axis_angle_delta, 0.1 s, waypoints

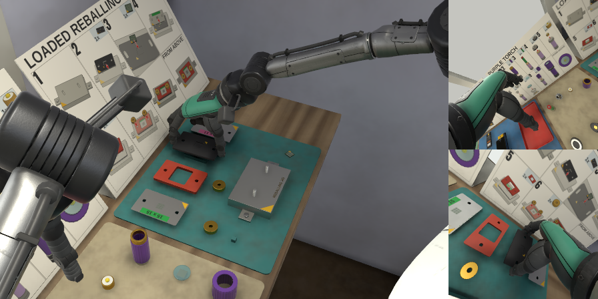R 598 -426 853, 3 0 -100, 99 13 3, 87, tips 15 -5 124, 24 97 125, 6 97 125, -10 40 61, -21 40 55. L 521 26 1102, 0 0 -100, -100 0 0, 96, tips 15 12 123, 21 -106 124, 4 -106 125, -13 -107 122, -28 -104 102. Base. Camera 219 187 1508, 34 -65 -68, -87 -48 3

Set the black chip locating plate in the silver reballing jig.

right position: -1.4 0.4 3.0; rotation: 0.02 0.05 -1.00 15.3; gripper: 7.2; thumb: 0.0 1.9 0.2; index: -0.1 -1.0 0.1; middle: 0.0 -0.9 0.0; ring: 0.0 0.1 -0.3; little: 0.0 0.0 -0.1
left position: 0.0 0.0 0.0
base: 0.0 0.0 0.0
